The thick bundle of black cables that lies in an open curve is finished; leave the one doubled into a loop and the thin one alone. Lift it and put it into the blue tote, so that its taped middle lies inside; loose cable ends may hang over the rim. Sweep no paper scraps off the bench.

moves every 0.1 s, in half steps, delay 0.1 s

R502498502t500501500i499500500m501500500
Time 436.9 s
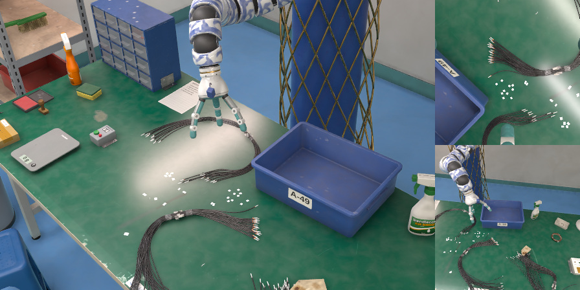C539 R485751585509590457415529543142t500418647i571541647m429541647e487704679

R494504503499500504500t500512500i490494500m510494500
R482516502499498510500
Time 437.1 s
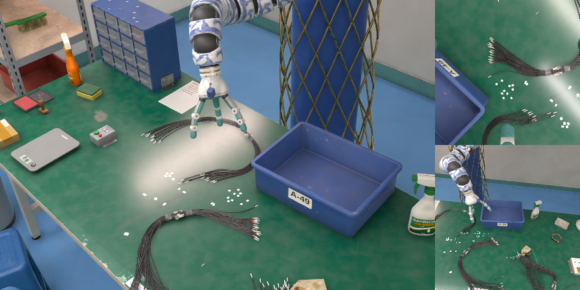C539 R484751585509590458414529543141t500422647i568539647m432539647e487704679

R467530502496496518500t500510499i491495499m509495499e509528505
R456542500495494522500t500507499i491495499m509495499e511538505
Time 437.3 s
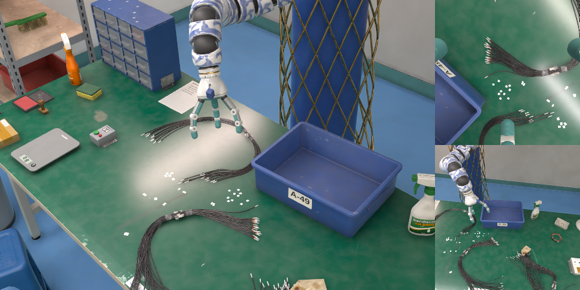C539 R482753585506590457413526542124t500430647i560535647m440535647e487705679

R446552499494492528500t500506500i490495500m510495500
R434560500496492532500t500506500i490494500m510494500
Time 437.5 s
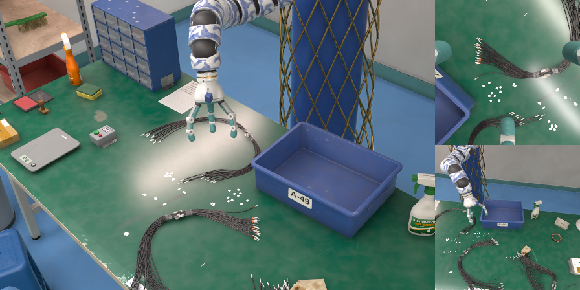C539 R477757585501590456411520540112t500435646i555532646m445532646e488709679

R428566497496492534500t500506500i495497500m505497500
R424568496497492536500t500507500i496497500m504497500e520544501
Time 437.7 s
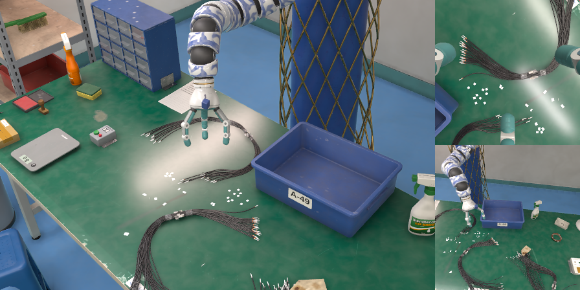C539 R472763584494589455408513538102t500438646i550529647m450529647e490712680

R422570496497492538500t500508500i496498500m504498500e522550499
R420572498497492538500t500500501i494497500m506497500e523552497
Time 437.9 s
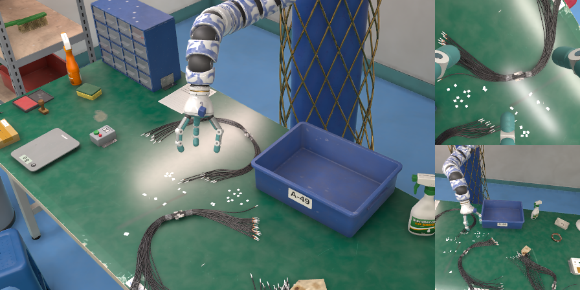C539 R465769584486588454407504536096t500443647i548528647m452528647e491715680

R422572498499492540500t500512500i478488497m522488497
R422572498499492538500t500502500i500499500m500499500
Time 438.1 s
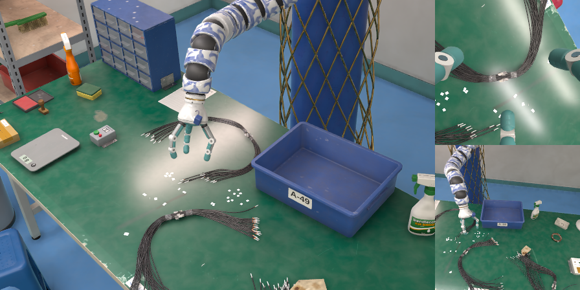C539 R458775583479586454406495533085t500445647i541524646m459524646e493719679

R424570498499494536500t500502499i505502500m495502500
R428564497500494534500
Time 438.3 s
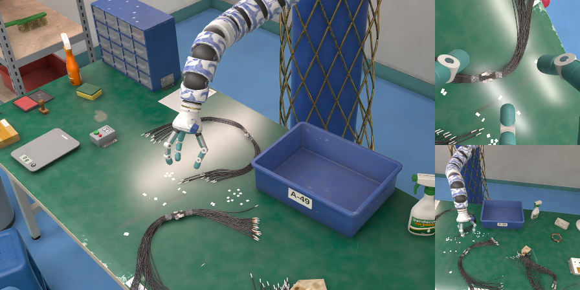C539 R451781583471584453406485531083t500447647i541524646m459524646e495723679

R436558498502494531500
R448548497500496528500
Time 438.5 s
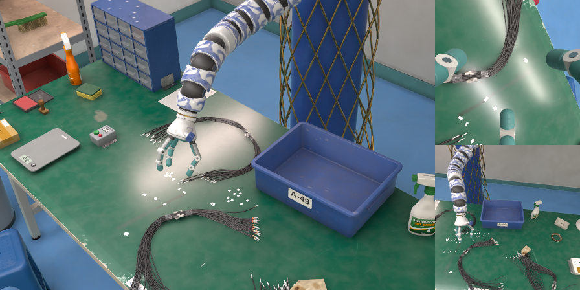C539 R445786582465581453407477529089t500447646i545526646m455526646e496725677

R464534499501498520500
R480516497
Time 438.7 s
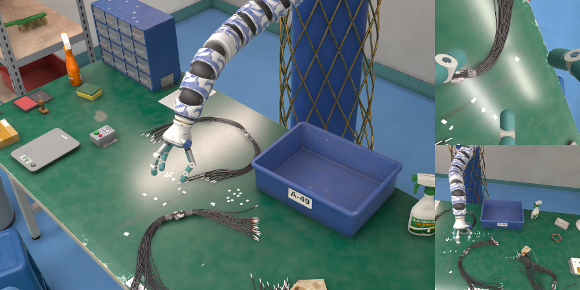C539 R441790582460579453409471528090t500447646i546526646m454526646e498728676

hold
hold
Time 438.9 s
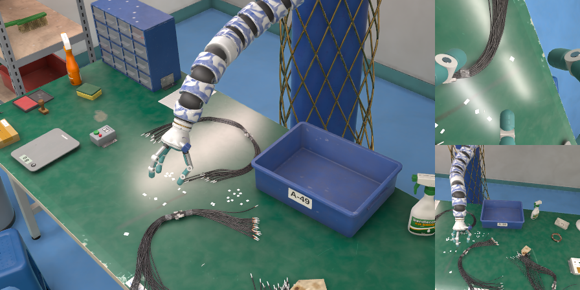C539 R440791582459578453409469528090t500447646i546526646m454526646e498728675

hold
hold
hold
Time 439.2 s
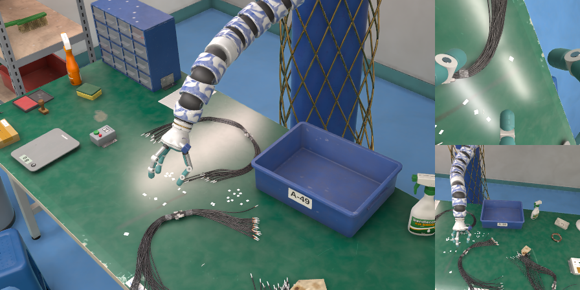C539 R440791582459578453409469528090t500447646i546526646m454526646e499728675

R502496502
R502492502
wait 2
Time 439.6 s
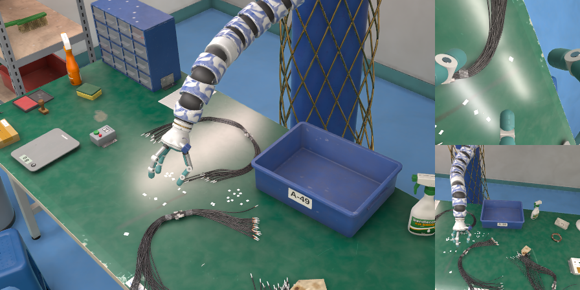C539 R440791582459578453409469528090t500447646i546526646m454526646e498728675

hold
hold
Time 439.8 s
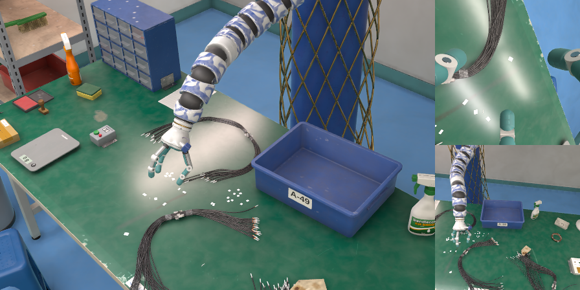C539 R440790582459578453409469528090t500447646i546526646m454526646e498728675

R502500502
R502512502
R502528502e500530498
R502534502e498538500
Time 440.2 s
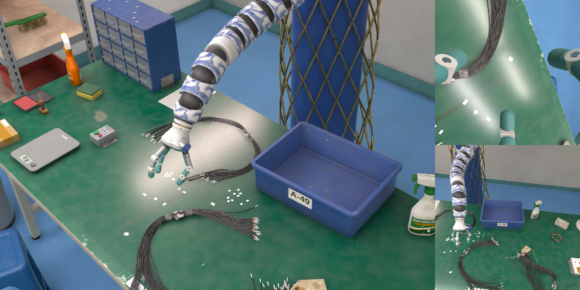C539 R440792582459578453409469528090t500447646i546526646m454526646e499729675

R502532502e498534498
R502540502e498536498
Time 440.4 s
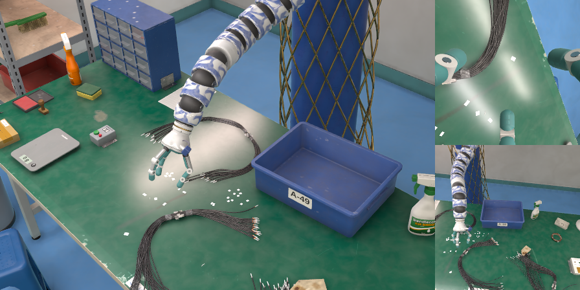C539 R440795582459578453409469528090t500447646i546526646m454526646e499733675

R501548504e498542498
R500552502e498554498
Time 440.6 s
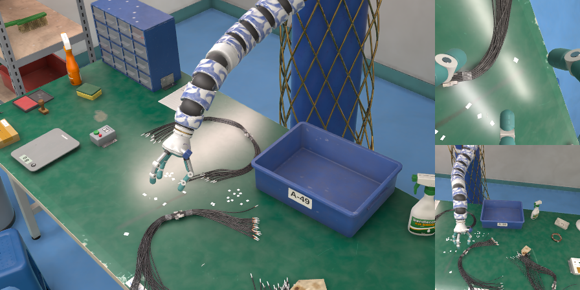C539 R440799582459578453409469528090t500447646i546526646m454526646e499736675

R502554500e501560496
R504556501e500562498
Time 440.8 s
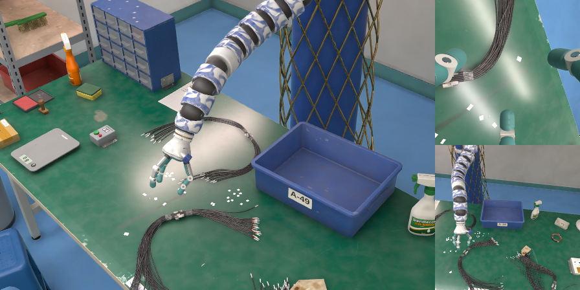C539 R440803583458578453409469528090t500447646i546526646m454526646e499741675

R504556501e500562498
R502556500e498570502
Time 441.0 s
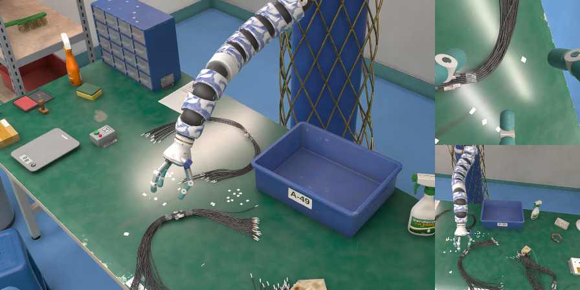C539 R440808582459578453409469528090t500447646i546526646m454526646e499746675

R502544500e496556499
R500536502e498540498
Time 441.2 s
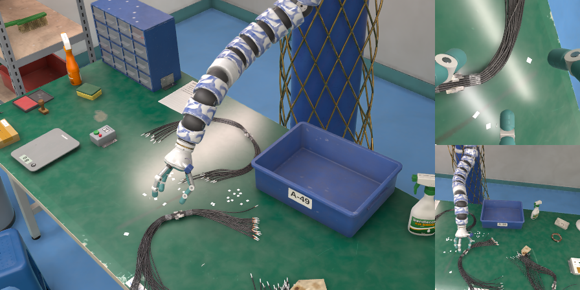C539 R440813582459578453409469528090t500447646i546526646m454526646e499751675

R499528504e496524498
R501530504e496526499
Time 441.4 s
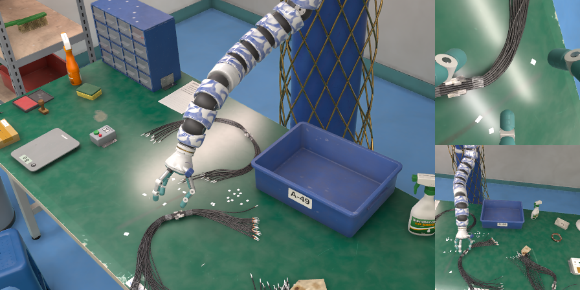C539 R440816582459578453409469528090t500447646i546526646m454526646e499754675

R502524502
Re498522500
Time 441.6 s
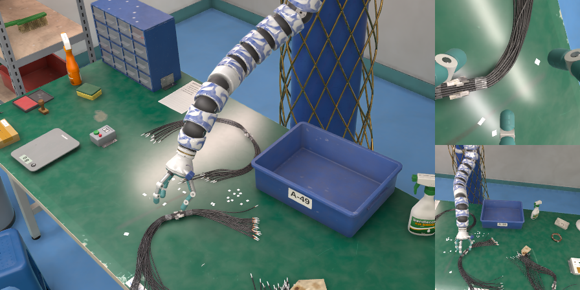C539 R440819582459578453409469528090t500447646i546526646m454526646e499756675

R502502500e496510498
Re496504499
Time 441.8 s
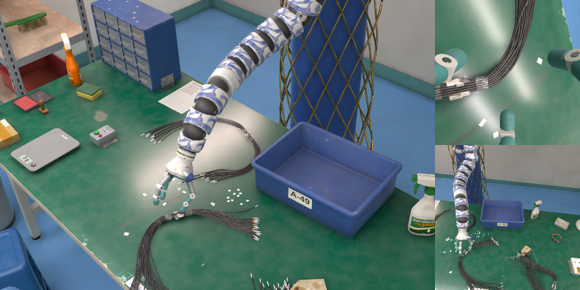C539 R440820582459578453409469528090t500447646i546526646m454526646e499757675

R500498502e496502498
Re500500498
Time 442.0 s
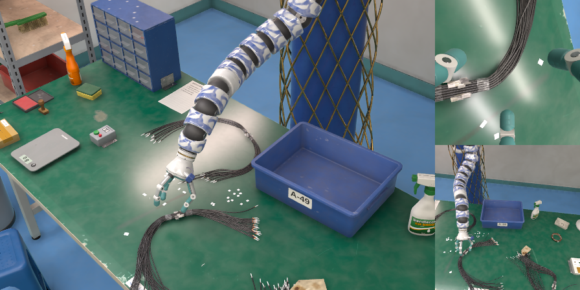C539 R440820582459578453409469528090t500447646i546526646m454526646e499757675

R502500502e499498496
R499498504e498498500
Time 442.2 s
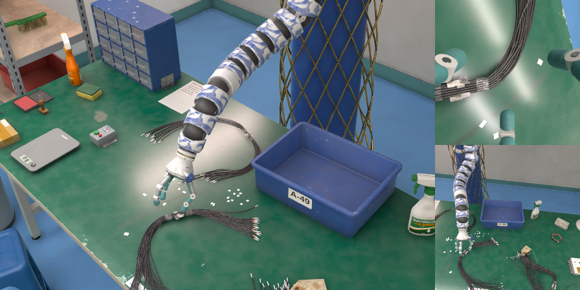C539 R440820582459578453409469528090t500447646i546526646m454526646e499757675

hold
R500492500t500503500i497499500m503499500e498488498
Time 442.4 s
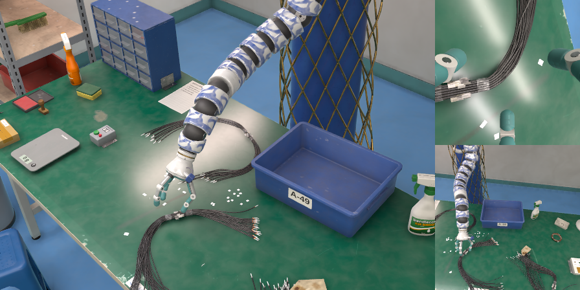C539 R440821582459578453409469528090t500447646i546526646m454526646e498757675

R486500496t500506500i495498500m505498500
R470520494
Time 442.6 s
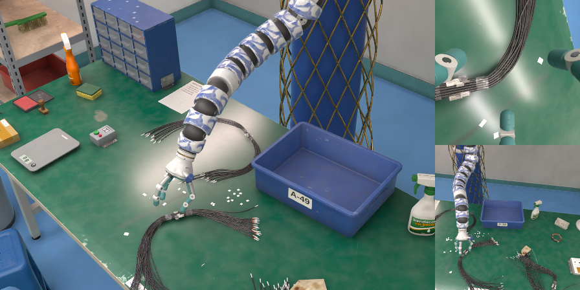C539 R439820583458578453409469529088t500448646i545526646m455526646e498756675

R455538492500502500500t500505500i495497500m505497500
R446550493t500505500i496497500m504497500
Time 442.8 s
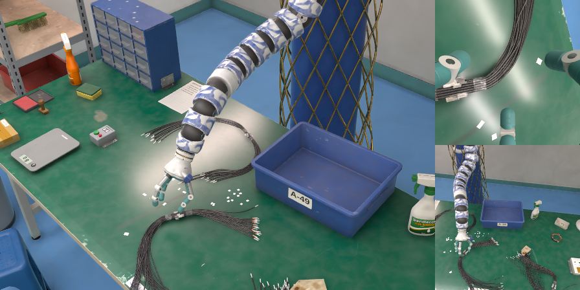C539 R437821581459578453409469528081t500452646i542524646m458524646e499757671

R450558496t500505500i496497500m504497500
R458560497500502502500t500505500i496498500m504498500
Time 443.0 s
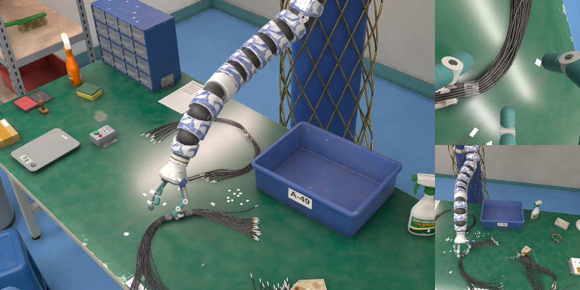C539 R432826581459578453409469529074t500455646i539523646m461523646e499758666

R474562501t500505500i496498500m504498500
R486550498t500504500i496498500m504498500
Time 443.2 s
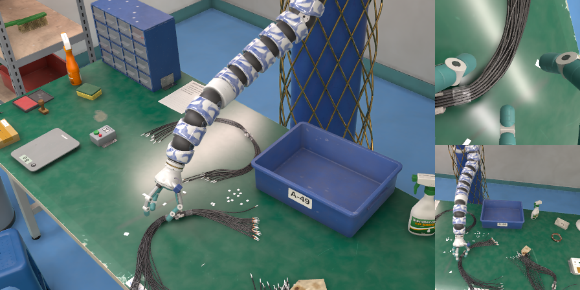C539 R429831580458578453409469529069t500458646i537521646m463521646e500759662

R498544504t500504500i496498500m504498500
R502524502t500504500i496498500m504498500
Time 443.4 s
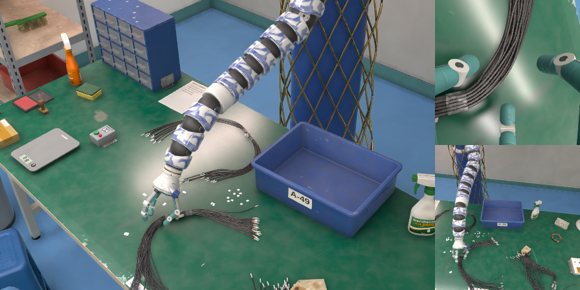C539 R428836580458578454410469529064t500461646i535520646m465520646e500760659

Rt500504500i496498500m504498500
R503508506t500504500i496498500m504497500
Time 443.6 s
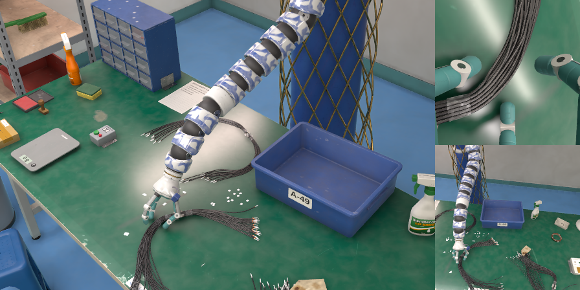C539 R428837580458578453410469529059t500463646i533519646m468519646e501760659

R503508508t500504500i496498500m504497500
R503510508t500504500i496498500m504497500
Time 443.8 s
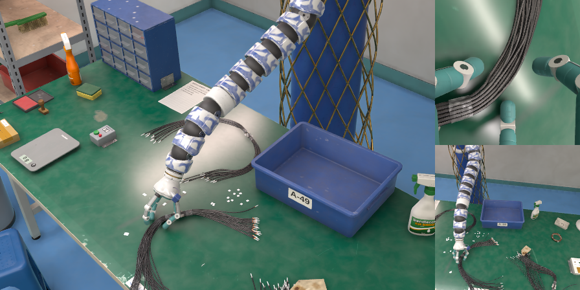C539 R428838580458578453410469529054t500466646i530518646m470518646e501760659

Rt500503500i496498500m504497500
R503510508t500503501i496498500m503497500
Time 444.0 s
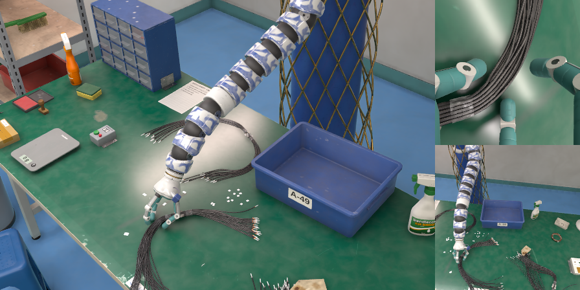C539 R428838580458578453410469530048t500469646i528517646m473516646e501760659

Rt500503501i496497500m503497500
R503510510t500503501i496497500m503498500
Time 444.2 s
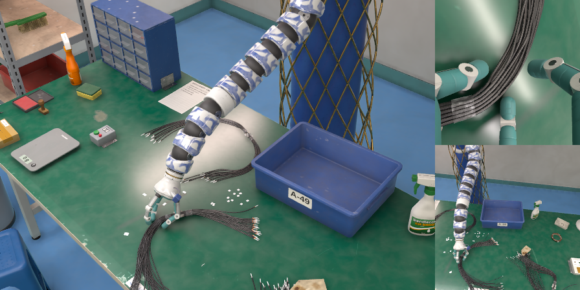C539 R429838580458578453410469530043t500471646i526515646m475515646e501761659

Rt500503501i496497500m503498500
Rt500503501i496498500m503498500
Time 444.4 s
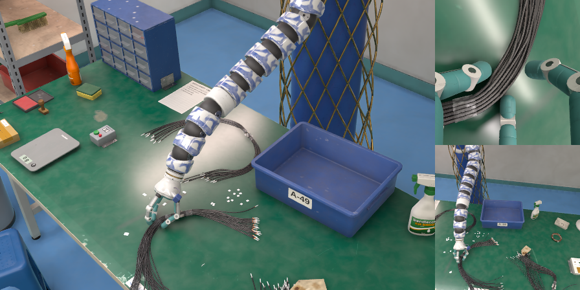C539 R429838580458578453410469530038t500474646i524514646m477514646e501761660

R503508508t500503501i496498500m503498501
Rt500503501i496498500m503498501
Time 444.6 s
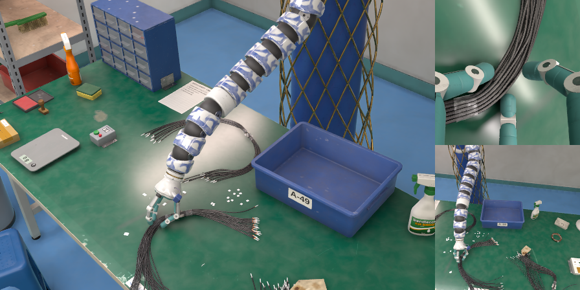C539 R429839580458578453410469530032t500477646i521512646m479513646e501761660

R503506508t500503501i496498500m503497500
Rt500503501i496498500m504496500
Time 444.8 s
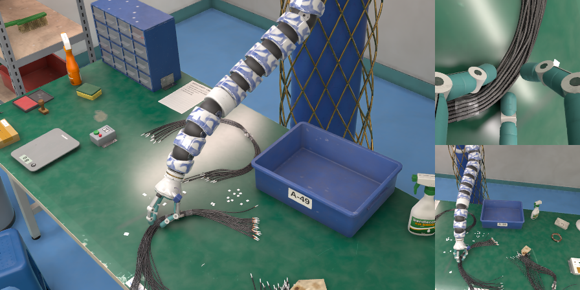C539 R429839581458578453410469530028t500480646i519511646m481513647e501761660

Rt500504500i496498500m504496500
Rt500504500i496498500m504496500
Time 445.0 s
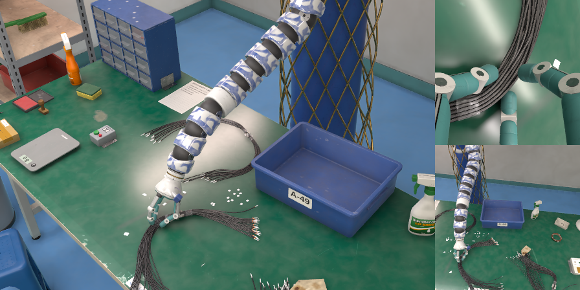C539 R429839581458578453410469530024t500481646i517510646m482512647e501761661

Rt500505500i496497500m505495499
R501504506t500499500i496497500m505495499
